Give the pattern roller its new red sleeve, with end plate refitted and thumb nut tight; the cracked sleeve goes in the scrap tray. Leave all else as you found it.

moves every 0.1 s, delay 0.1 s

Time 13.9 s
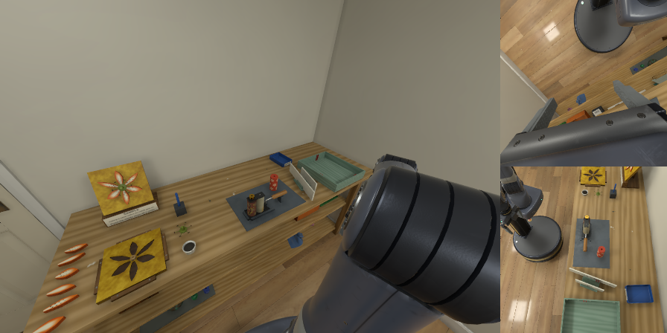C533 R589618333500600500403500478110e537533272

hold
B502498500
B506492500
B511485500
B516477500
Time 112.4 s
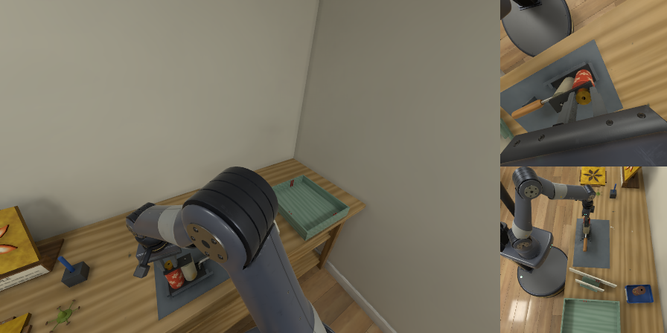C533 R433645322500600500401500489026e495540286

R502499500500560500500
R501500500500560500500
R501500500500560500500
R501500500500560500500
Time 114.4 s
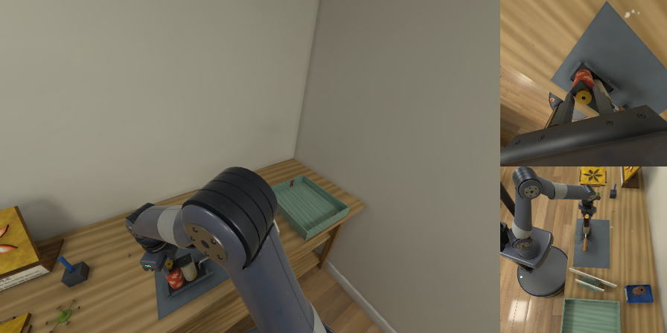C533 R433645322500600500474500597038e495540286

R501499500500441500500
R501500500500440500500
R501500500500441500500
R502499500500440500500
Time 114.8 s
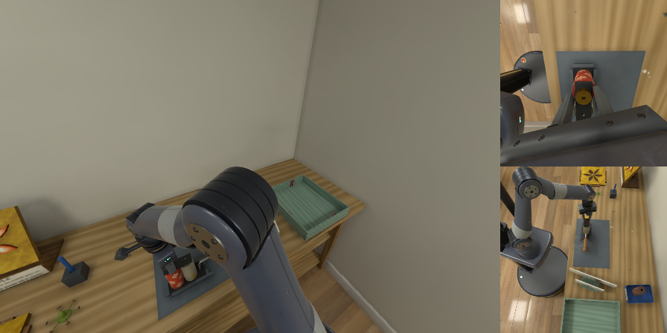C533 R433646322500600500409500542038e495540286

R501499499500440500500
R501499500500441500500
R501500500500441500500
R502500500500441500500
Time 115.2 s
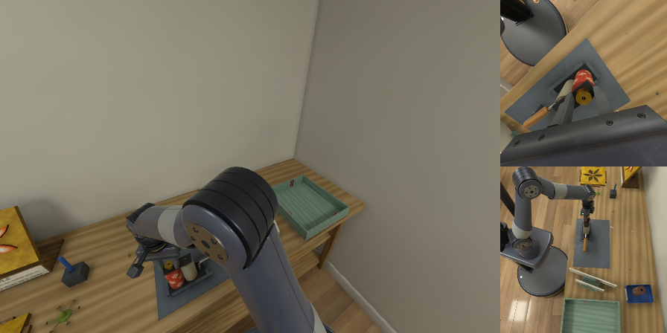C533 R433645322500600500410500456038e495540286

R501499500500440500500
R501499500500440500500
R501499500500440500500
R501499500500441500500
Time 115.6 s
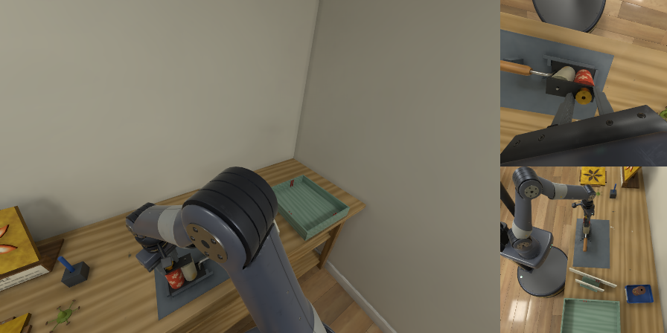C533 R433646322500600500468500405038e495540286

R501499500500440501500
R501500499500441501500
R502499500500441500500
R501499500500441500500
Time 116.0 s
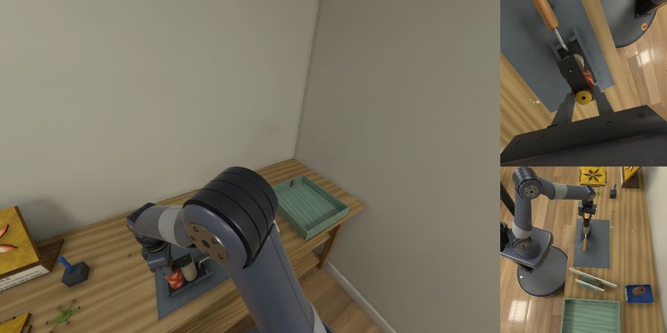C533 R433645322500600500554500416038e495540286

R501500500500441500500
R501500500501442500500
R501499500501445501500
R501499500500453501476
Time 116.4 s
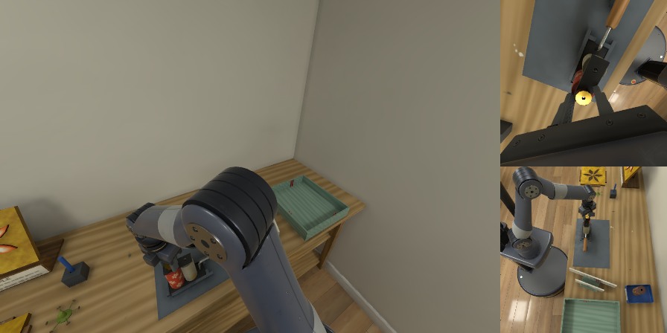C533 R433645322500600500600500497038e495540286

R502499500500473500500
hold
R501499499500499500500
R501499500500504500500
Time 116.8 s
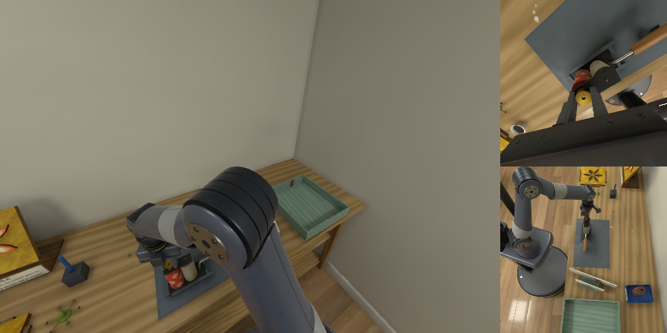C533 R433645322500600500598500521027e495540286

R501499500500525500500
R501499500500547500500
R501499500500558500500
R501499500500559500500
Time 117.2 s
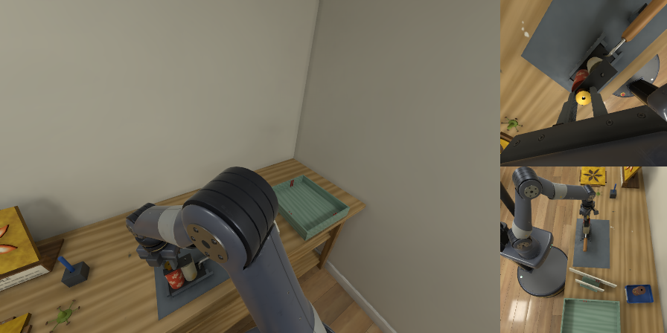C533 R433645322500600500597500474026e495540286

R501499500500559500500
R501499500500560500500
R501499500500560500500
R501499500500560500500
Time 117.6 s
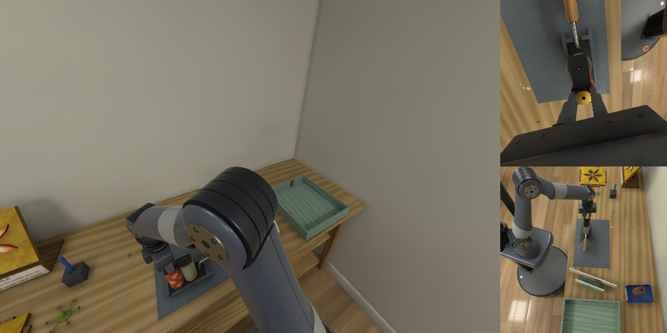C533 R433646322500600500531500405026e495540286

R501499500500560500500
R501499500500559500500
R501499500500560500500
R501499500500559500500
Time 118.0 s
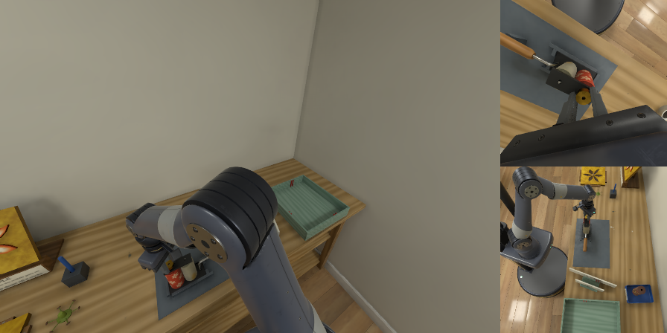C533 R433646322500600500455500411026e495540286

R501499500500559500500
R501499500500561500500
R501499500500560500500
R501500500500558500500
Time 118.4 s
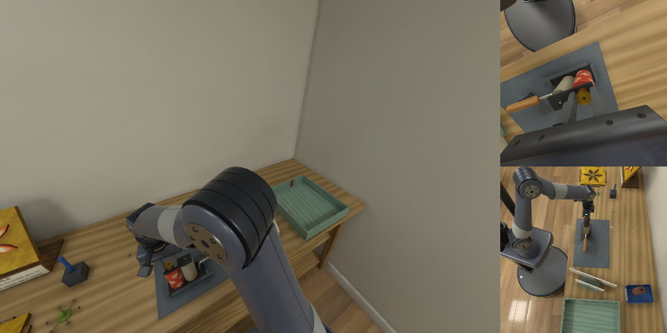C533 R433646322500600500402500479026e495540286

R502500500500554500500
R502499500500550500500
R502499500500543500500
R501500500500536500500
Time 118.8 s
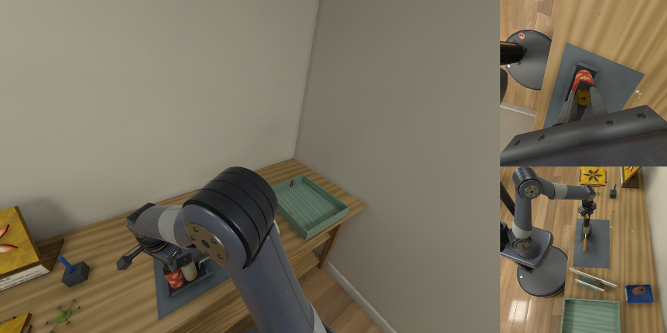C533 R433646322500600500416500554026e495540286

R501500500500530500500
R501500500500527500500
R502500500500524500500
R502499500500522500500
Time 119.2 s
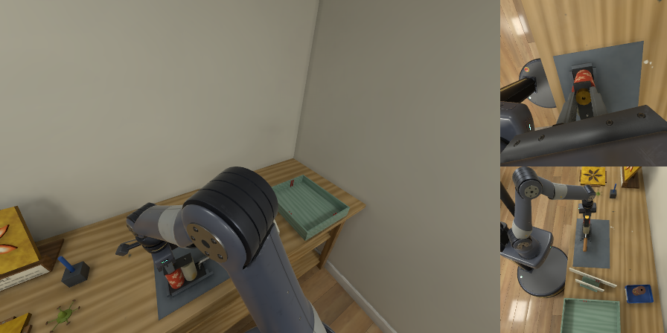C533 R433646322500600500449500586026e495540286

R501499500500521500500
R501499500500520500500
R501499500500520500500
R501499500500519500500
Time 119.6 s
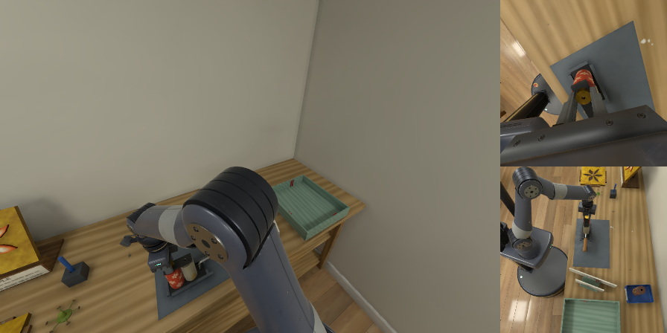C533 R433646322500600500473500596027e495540286

R501499500500512500500
hold
hold
R501499500500501500515
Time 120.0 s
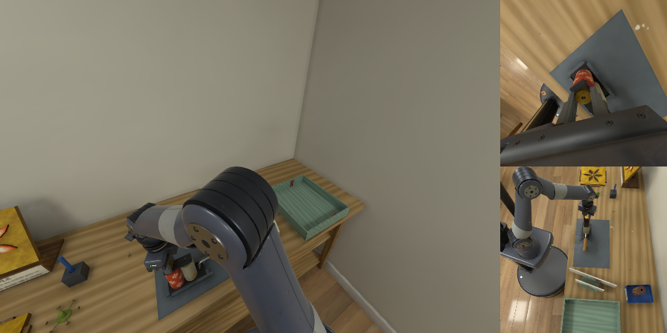C533 R433646322500600500486500599027e495540286

hold
hold
R501500499
R501498499500500500540
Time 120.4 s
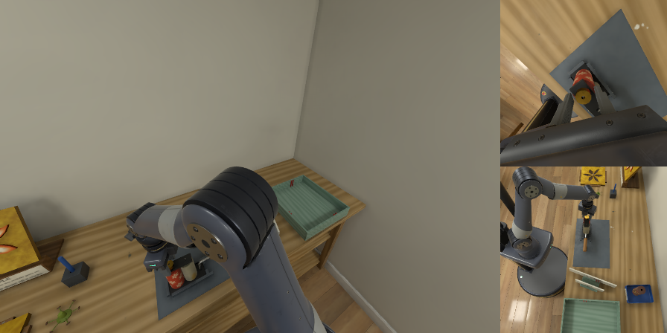C533 R433646322500600500487500599042e495540286

R501487500500500500540
R502475500500500500540
R506463497500500500540
R510456494500500500540
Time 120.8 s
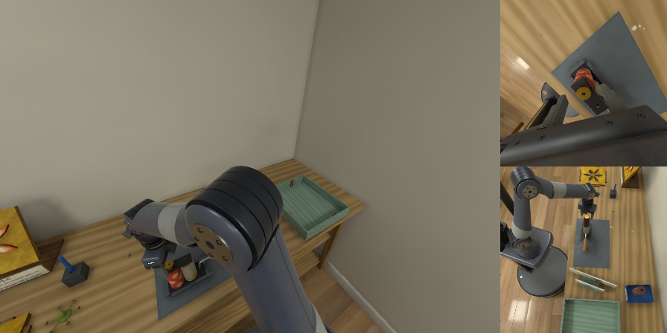C533 R434636322500600500487500599078e499537284

R516458491500500500532
R520465489
R519473490
R515481492
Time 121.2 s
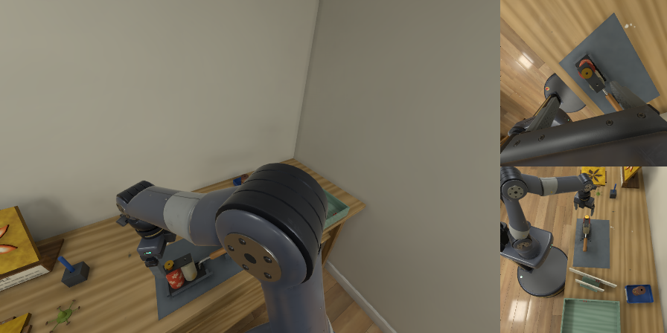C533 R441621317500600500487500599110e510533277

R509490495
hold
hold
hold
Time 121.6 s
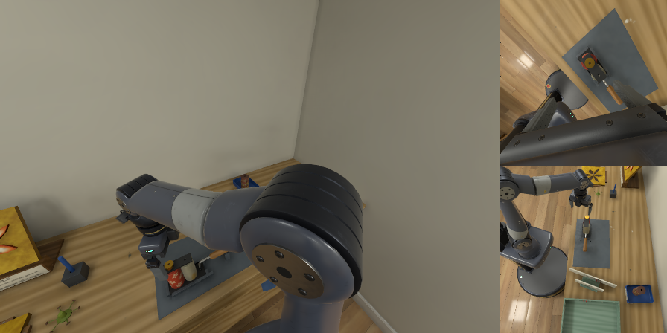C533 R443618316500600500487500599110e513532276

hold
hold
hold
hold
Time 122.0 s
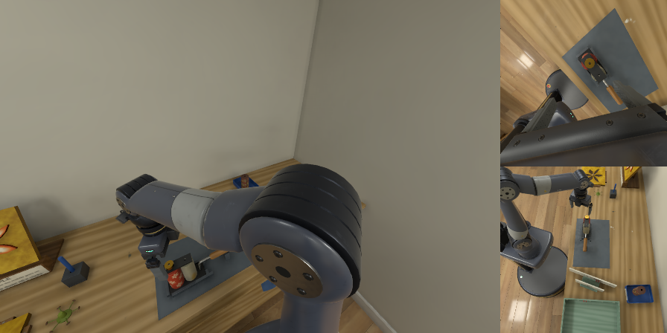C533 R443618316500600500487500599110e513532276

hold
hold
hold
hold
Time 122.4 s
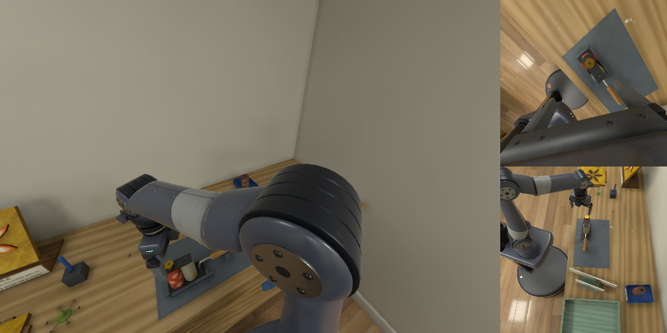C533 R443618316500600500487500599110e513532276

done
